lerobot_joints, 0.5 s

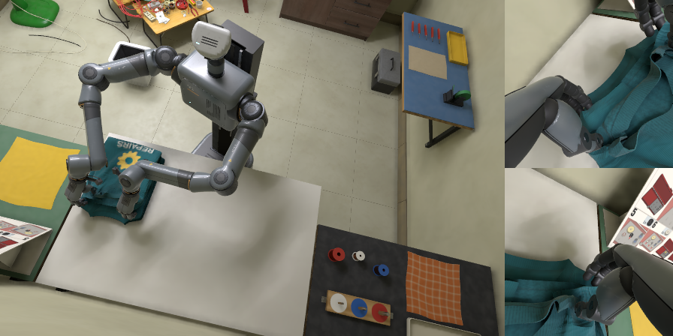R joints 72 57 -81 87 63 -58 61, 690 -207 76, -16 2 -99, 98 -9 -17, 37, tips 17 20 123, 26 73 125, 6 73 125, -15 74 121. L joints 80 31 -86 90 57 -73 90, 614 -35 73, -18 -3 -98, -97 -14 18, 37, tips 17 -20 123, 26 -74 124, 6 -74 124, -15 -73 121. Torso joints 622. Base. Camera 675 445 1324, -38 -11 -92, -54 83 13
{"right_j1.pos": 71.6, "right_j2.pos": 56.6, "right_j3.pos": -81.4, "right_j4.pos": 87.3, "right_j5.pos": 63.3, "right_j6.pos": -57.7, "right_j7.pos": 61.2, "right_grip.pos": 38, "right_thumb_x.pos": 16.7, "right_thumb_y.pos": 20.1, "right_thumb_z.pos": 123.4, "right_index_x.pos": 25.9, "right_index_y.pos": 73.3, "right_index_z.pos": 124.6, "right_middle_x.pos": 5.6, "right_middle_y.pos": 73.2, "right_middle_z.pos": 124.9, "right_ring_x.pos": -15.0, "right_ring_y.pos": 73.8, "right_ring_z.pos": 120.8, "left_j1.pos": 79.6, "left_j2.pos": 31.5, "left_j3.pos": -85.6, "left_j4.pos": 89.8, "left_j5.pos": 56.9, "left_j6.pos": -73.3, "left_j7.pos": 90.1, "left_grip.pos": 38, "left_thumb_x.pos": 17.1, "left_thumb_y.pos": -20.4, "left_thumb_z.pos": 123.5, "left_index_x.pos": 26.0, "left_index_y.pos": -73.7, "left_index_z.pos": 124.2, "left_middle_x.pos": 5.6, "left_middle_y.pos": -73.7, "left_middle_z.pos": 124.4, "left_ring_x.pos": -15.0, "left_ring_y.pos": -73.4, "left_ring_z.pos": 120.9, "t1.pos": 621.9, "forward.pos": 0.0, "left.pos": 0.0, "turn_left.pos": 0.0}

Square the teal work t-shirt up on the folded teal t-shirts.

{"right_j1.pos": 69.8, "right_j2.pos": 56.1, "right_j3.pos": -81.8, "right_j4.pos": 86.7, "right_j5.pos": 54.1, "right_j6.pos": -52.4, "right_j7.pos": 65.6, "right_grip.pos": 38, "right_thumb_x.pos": 16.7, "right_thumb_y.pos": 20.1, "right_thumb_z.pos": 123.5, "right_index_x.pos": 26.5, "right_index_y.pos": 74.1, "right_index_z.pos": 124.5, "right_middle_x.pos": 5.6, "right_middle_y.pos": 73.9, "right_middle_z.pos": 125.0, "right_ring_x.pos": -15.3, "right_ring_y.pos": 74.5, "right_ring_z.pos": 120.8, "left_j1.pos": 79.0, "left_j2.pos": 32.3, "left_j3.pos": -88.0, "left_j4.pos": 90.7, "left_j5.pos": 47.9, "left_j6.pos": -72.2, "left_j7.pos": 95.1, "left_grip.pos": 38, "left_thumb_x.pos": 16.9, "left_thumb_y.pos": -20.3, "left_thumb_z.pos": 123.2, "left_index_x.pos": 26.1, "left_index_y.pos": -74.3, "left_index_z.pos": 124.1, "left_middle_x.pos": 5.6, "left_middle_y.pos": -73.7, "left_middle_z.pos": 125.1, "left_ring_x.pos": -14.5, "left_ring_y.pos": -73.4, "left_ring_z.pos": 120.6, "t1.pos": 621.9, "forward.pos": 0.0, "left.pos": 0.0, "turn_left.pos": 0.0}
